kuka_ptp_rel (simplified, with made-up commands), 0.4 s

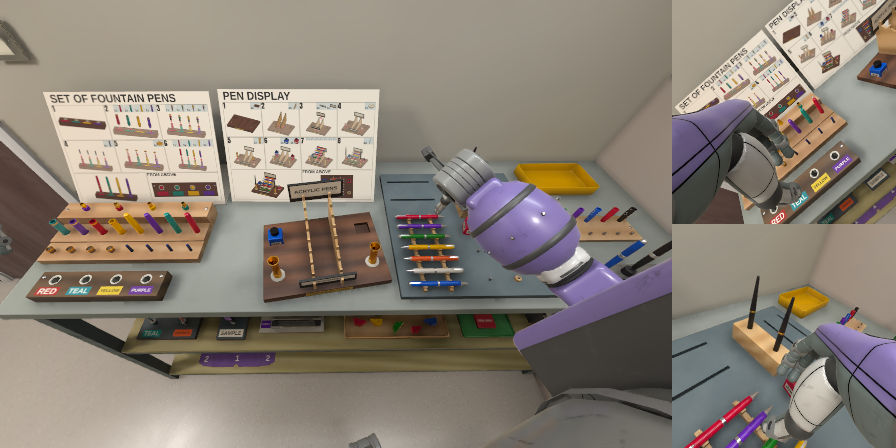R joints 16 45 -6 110 5 -96 103, 421 -446 123, 29 0 -96, 7 -100 3, 50, tips 15 14 124, 24 79 125, 6 79 126, -10 40 66. L joints 96 80 -84 98 98 -53 -15, 472 366 267, 0 0 -100, -86 50 0, 28, tips 15 -25 124, 24 -68 125, 6 -68 125, -10 -40 66. Torso joints 519. Base. Head -21 50. Camera 100 -28 590, 60 -23 -77, -36 -93 0

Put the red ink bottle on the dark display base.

R: PTP_REL {A1 6.08, A2 -5.84, A3 4.17, A4 -16.20, A5 -7.57, A6 -7.27, A7 16.34}
R: GRIP(50.3)
L: PTP_REL {A1 0.06, A2 0.11, A3 0.04, A4 0.13, A5 -0.01, A6 -0.03, A7 0.04}
